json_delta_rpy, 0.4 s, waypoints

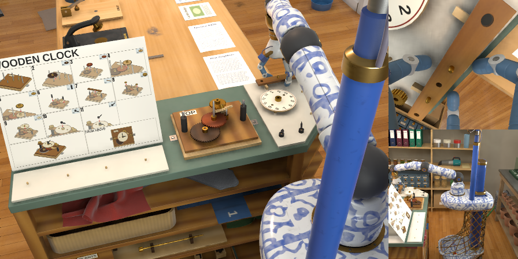R 655 -120 922, -15 -8 -99, 99 -2 -15, 56, tips 0 -39 141, 30 18 135, -30 17 135. Base. Camera -460 483 1788, 73 -19 -65, -29 -95 -5

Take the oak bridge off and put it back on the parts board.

{"arm": {"position": {"x": -2.0, "y": 0.7, "z": 17.5}, "rotation": {"roll": 0.0, "pitch": 0.0, "yaw": 0.5}, "grip": 0.39, "thumb": {"thumb_x": 0.0, "thumb_y": 3.8, "thumb_z": -4.8}, "index": {"index_x": 0.3, "index_y": -0.7, "index_z": 0.0}, "middle": {"middle_x": 0.2, "middle_y": 0.2, "middle_z": 0.0}}}
